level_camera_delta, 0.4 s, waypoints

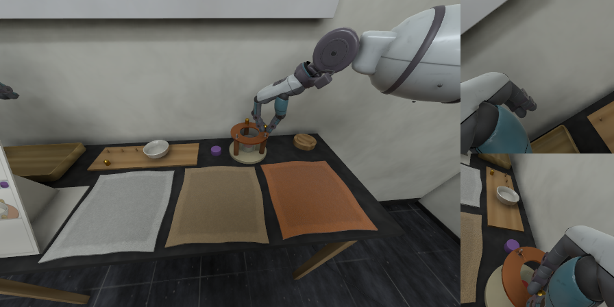R 120 279 444, 0 100 1, -87 -1 49, 3, tips 22 47 153, 30 68 154, 5 72 154. L -597 155 346, 0 100 0, 9 0 -100, 119, tips 21 13 152, 30 -130 154, 6 -130 154. Base. Head -5 42. Camera 414, 0 67 74, 100 0 0

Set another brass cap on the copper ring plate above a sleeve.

R505501501500500500497t499509497i499496499m501495498 L500500500 B500500500
